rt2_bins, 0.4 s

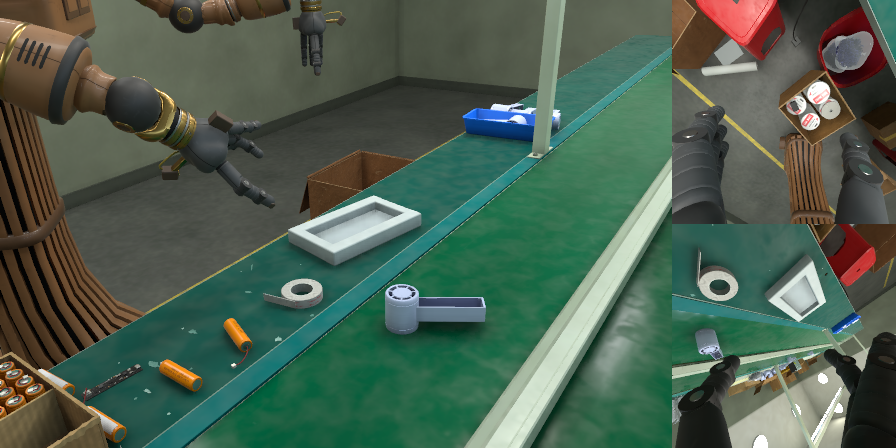R 527 -541 973, 70 34 -63, -9 91 40, 99, tips 0 -62 147, 23 99 133, 0 55 148, -23 99 133. L 699 236 1002, 0 0 -100, 0 -100 0, 126, tips 0 76 145, 23 -74 147, 0 -74 147, -23 -74 147. Camera 548 -1466 1307, 10 90 -43, 99 -13 -5

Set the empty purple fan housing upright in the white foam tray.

0 150 109 133 117 77 87 52 128 124 126 128 128 128 128 140 126 128 128 128 128 128 128 128 128 128 0 128 128 128 128 128 128 128 128 128 128 128 128
